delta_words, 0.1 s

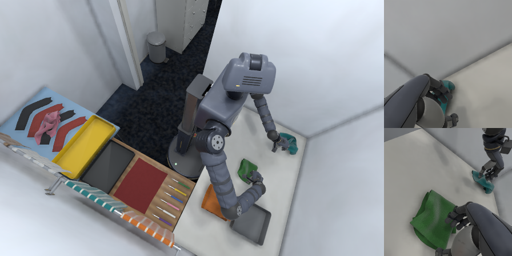R 561 1218 129, -5 100 -6, 59 7 80, 50, tips 15 14 124, 21 79 125, 4 79 125, -13 80 121, -28 82 109. L 828 1198 351, 25 97 -6, -94 26 21, 28, tips 15 -25 125, 21 -69 125, 4 -68 125, -12 -68 122, -27 -71 109. Base. Camera 2085, 11 92 38, 99 -12 0

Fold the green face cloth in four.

R left 4 down 9 away 2 tipaway 2 ccw 6 tipright 2t501499500i500500500r500499500l500500501 L right 0 close 1t500501500i500500500m500500500r499500500l499500500 B500500500
